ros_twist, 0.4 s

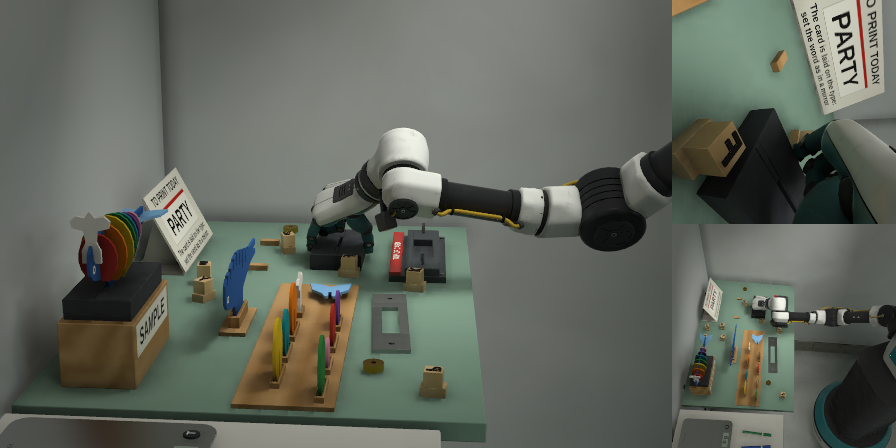R 509 -645 819, -23 -53 -82, 92 -40 0, 52, tips 14 2 125, 14 92 127, 6 45 62, -10 43 56, -22 42 51. Base. Camera 1030 1003 1326, -29 -92 -26, -95 30 0

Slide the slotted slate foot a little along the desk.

twist: {linear: {x: 0.000, y: 0.000, z: 0.000}, angular: {x: 0.00, y: 0.00, z: 0.00}}
gripper: {position: 0.066}
thumb: {thumb_x: 0.005, thumb_y: -0.030, thumb_z: -0.003}
index: {index_x: 0.002, index_y: 0.032, index_z: -0.006}
middle: {middle_x: 0.000, middle_y: -0.003, middle_z: 0.015}
ring: {ring_x: 0.000, ring_y: -0.002, ring_z: 0.016}
little: {little_x: 0.002, little_y: -0.007, little_z: 0.007}
cmd_vel: {linear: {x: 0.000, y: 0.000}, angular: {z: 0.000}}
